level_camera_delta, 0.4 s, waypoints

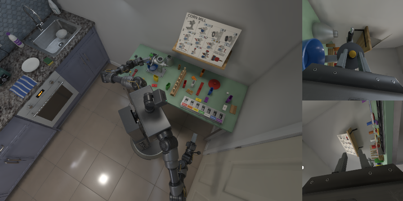R 313 1350 235, 36 -25 90, -2 96 28, 34. L -77 1322 1012, 97 -17 19, -13 -97 -23, 31. Base. Camera 1489, -4 92 38, 100 5 0

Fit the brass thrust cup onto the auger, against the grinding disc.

R500500500 L492501501503523505500 B500500501
